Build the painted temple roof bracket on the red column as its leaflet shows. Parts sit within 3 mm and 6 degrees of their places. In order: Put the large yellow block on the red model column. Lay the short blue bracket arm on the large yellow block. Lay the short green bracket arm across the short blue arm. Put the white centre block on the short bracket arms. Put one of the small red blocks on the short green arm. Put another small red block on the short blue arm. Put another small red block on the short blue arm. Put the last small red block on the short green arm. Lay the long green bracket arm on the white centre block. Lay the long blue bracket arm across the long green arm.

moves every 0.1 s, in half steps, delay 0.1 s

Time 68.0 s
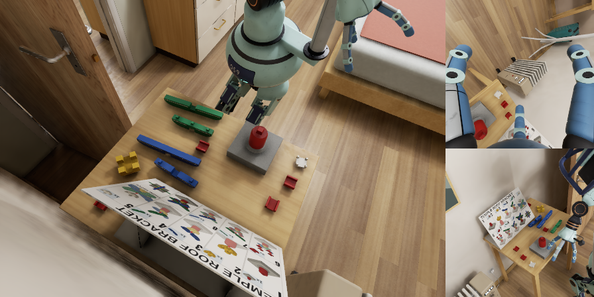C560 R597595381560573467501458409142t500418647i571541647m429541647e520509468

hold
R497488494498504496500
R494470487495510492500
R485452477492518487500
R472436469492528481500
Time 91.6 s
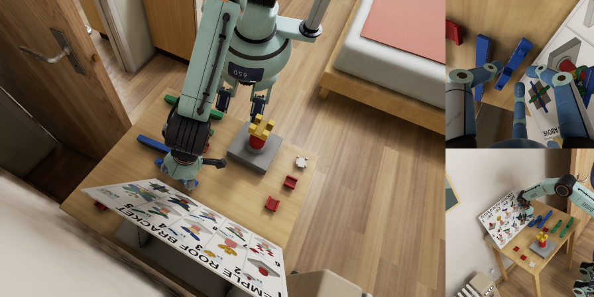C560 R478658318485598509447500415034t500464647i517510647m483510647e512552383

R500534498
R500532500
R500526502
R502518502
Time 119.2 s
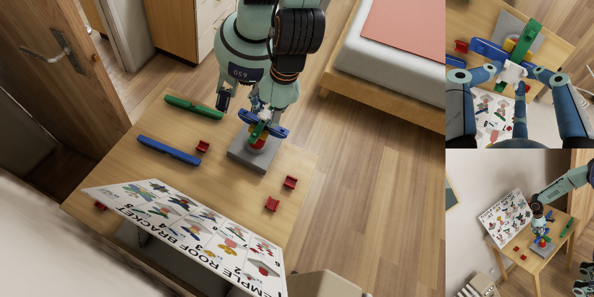C560 R537627347504600503585498447029t500463646i514508647m487509646e533516418

hold
hold
R502504500498502500500
R504508500
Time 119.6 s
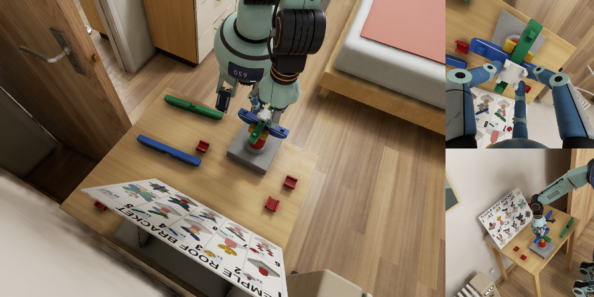C560 R537627347503600503585499447029t500463646i514508647m487509646e533516418

R502510500498502500500
R500510500
R500510500
R500508500
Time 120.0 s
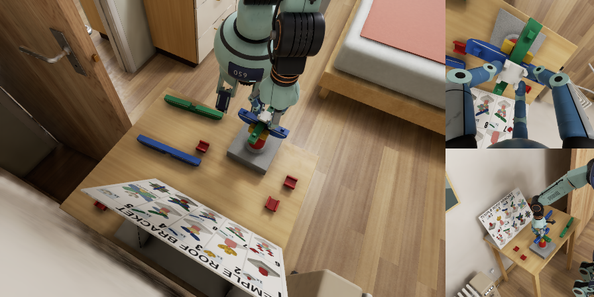C560 R538629347503600501584498446029t500463646i514508647m487509646e534516417

R500510500
R500512500
hold
R500502500
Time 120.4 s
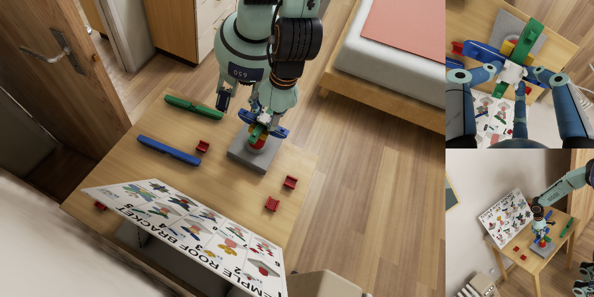C560 R538631347503600501584498446029t500463646i514508647m487509646e534517416

hold
hold
Rt500491500i508505500m493504499
Rt500486500i507504499
Rt500482499i507504499m493504499
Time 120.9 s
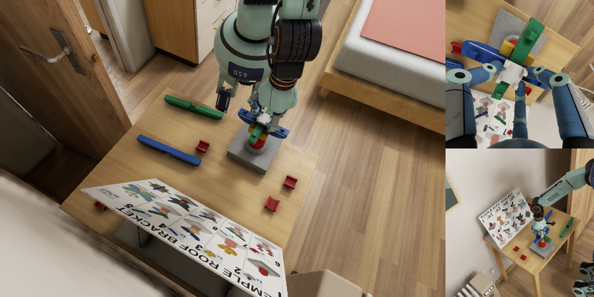C560 R538631347503600501584498446032t500462646i514509646m486509646e534517416

Rt500494500i505503500m493504501
Rt500505500i502501500m497501501
Rt500509501i500500501
hold
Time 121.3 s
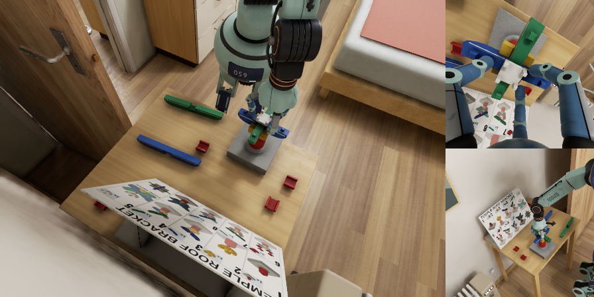C560 R538631347503600501584498446051t500450646i522513646m478513646e534517416

Rm501499501
hold
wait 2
R500496500
R500490500
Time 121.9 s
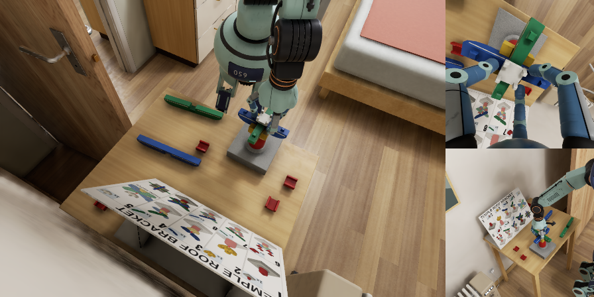C560 R538631347503600501584498446046t500456646i521512647m479512647e534517416

R500476498
R503464490
R507466459498498502500
R512480424496496502500
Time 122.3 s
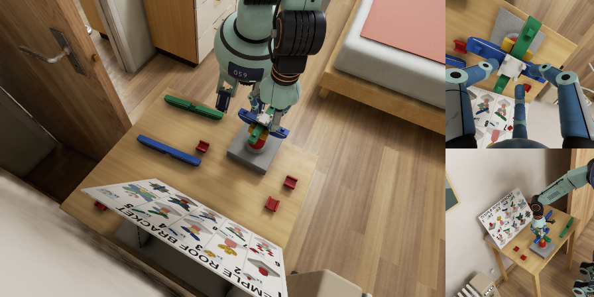C560 R538626346503600501584498446046t500456646i521512647m479512647e534516418

R519504397494496505500
R523526387491496507500
R523544387489494507500
R524556391489492505500
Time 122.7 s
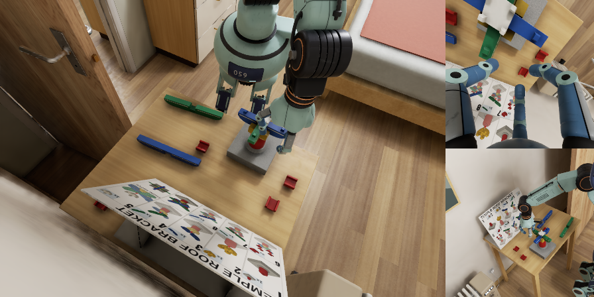C560 R541626326499600497586499448046t500456646i521512647m479512647e536524404

R523570399487494506500
R520584413487494508500
R519592439489494505500
R514594466490496503500
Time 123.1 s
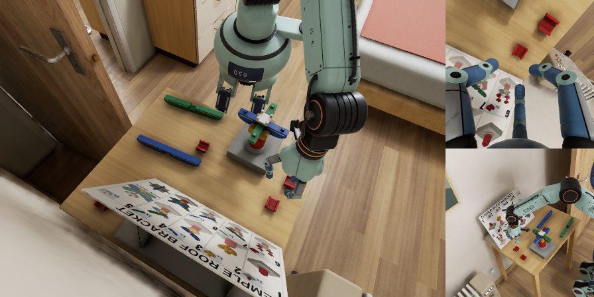C560 R546641303494599490588500453046t500456646i521512647m479512647e540541387

R507578491492498503500
R501560510494498503500
R499532510
R500510504
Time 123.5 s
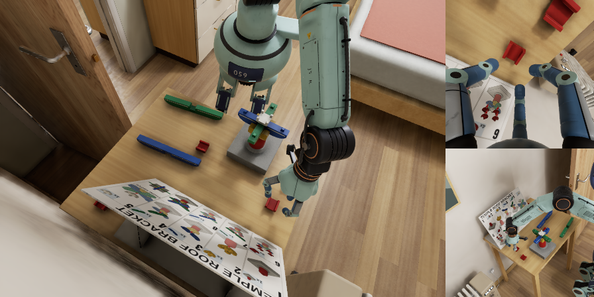C560 R548658299492599485589500455046t500456646i521512647m479512647e543549381

hold
hold
Rt500493500i494496500m506496500
hold
hold
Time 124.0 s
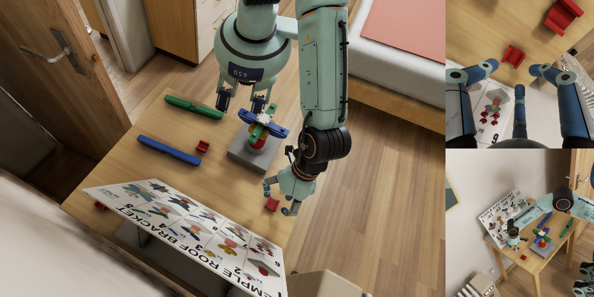C560 R548660300492598484589500455045t500455647i520512647m480512647e543549381

hold
hold
hold
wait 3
R502514498500502500500
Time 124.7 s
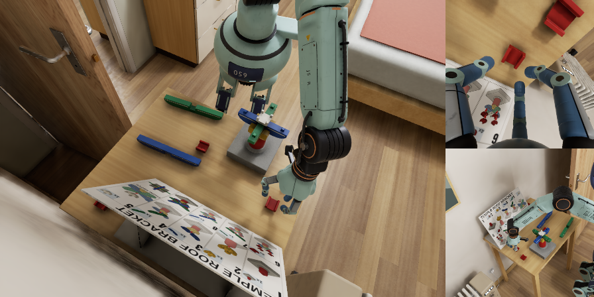C560 R548660300492598484589500455041t500450646i515509647m485508647e543549381

R502530496500504500500
R502536496
R500532498
R500528500
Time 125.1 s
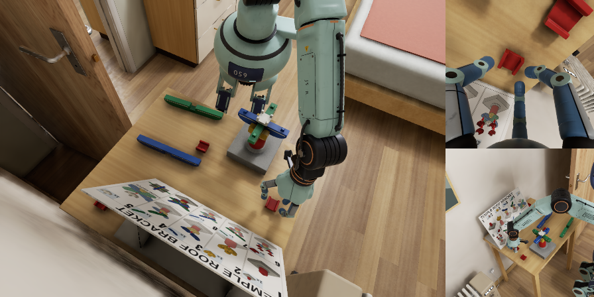C560 R548666299492599485589500454041t500450646i515509647m485508647e543553379

R498524502
R498518502
R498512500
hold
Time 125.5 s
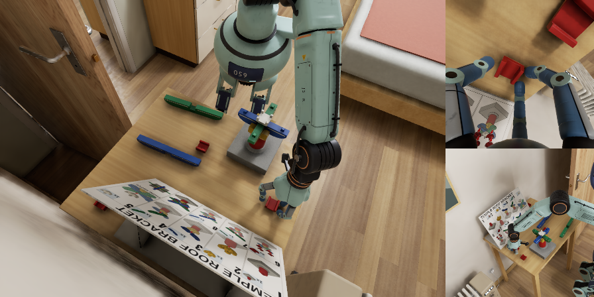C560 R548671300492598485589500454041t500450646i515509647m485508647e543556377

hold
hold
Rt500515500i498499500m502499500
hold
hold
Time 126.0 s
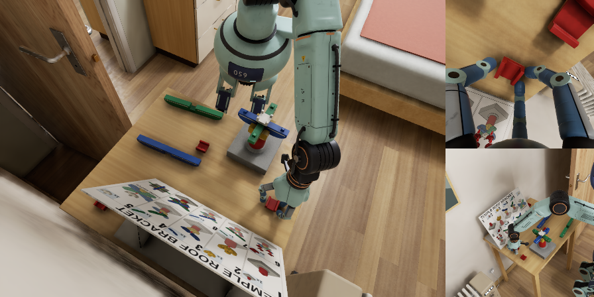C560 R548671299492598485589500454034t500457647i514508647m486508647e543556377

Rt500506500
Rt500507499i499498499m501498499
Rt500509499i499497499
Rt500511498i498495499m502496498
Rt500511497i498494498m502494497
Rt500511496i498492498m503492497
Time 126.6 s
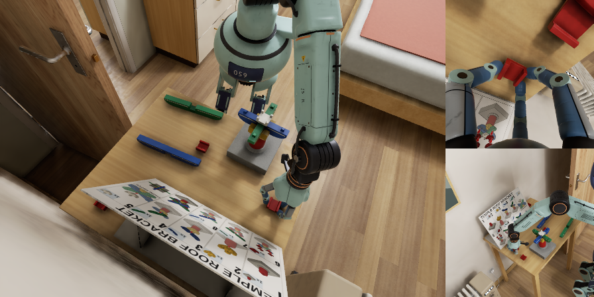C560 R548671299492598485589500454031t500464647i514509647m486510647e543556377

Ri497491497m502491497
hold
hold
R500494500
